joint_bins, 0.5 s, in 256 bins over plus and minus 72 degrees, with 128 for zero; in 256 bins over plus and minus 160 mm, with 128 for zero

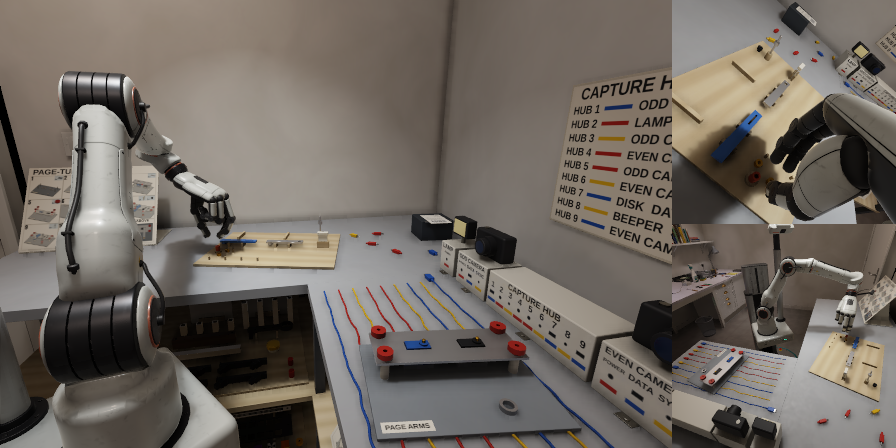R joints -62 24 83 -68 105 79, 446 437 84, -1 -2 -100, 72 -70 0, 22, tips 22 45 177, 33 88 178, 9 88 178, -14 57 94, -30 55 84. Torso joints 333. Base. Camera -17 -500 380, 71 65 -27, 67 -74 0

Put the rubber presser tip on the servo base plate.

127 130 128 129 124 129 41 128 128 128 128 128 128 128 128 128 128 128 128 128 128 128 128 128 128 128
